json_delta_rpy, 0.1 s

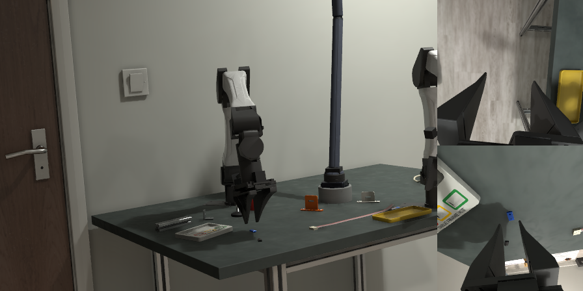R 396 -136 835, 19 17 -97, -71 70 -2, 29. L 358 329 909, 27 -29 -92, -72 -69 0, 75. Camera 2129 467 1256, -92 -36 -12, -36 93 -7

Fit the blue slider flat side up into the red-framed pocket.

{"right": {"position": {"x": 0.4, "y": 0.2, "z": -0.1}, "grip": 0.27}}
